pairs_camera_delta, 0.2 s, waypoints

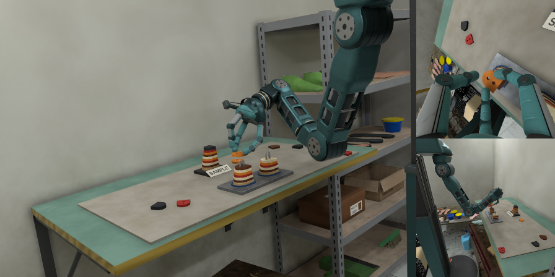R 91 26 1223, -39 91 -17, 70 41 58, 36, tips 0 -23 151, 24 14 152, -24 14 152. Base. Camera 409, -11 -97 -20

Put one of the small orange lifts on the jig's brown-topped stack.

position x=+6 y=+5 z=-1 rotation rx=-1.7 ry=-0.8 rz=+0.0 grip=-15 index index_x=-6 index_y=-3 index_z=-2 middle middle_x=+6 middle_y=-3 middle_z=-2 | base forward=+0 left=+0 turn_left=+0.0
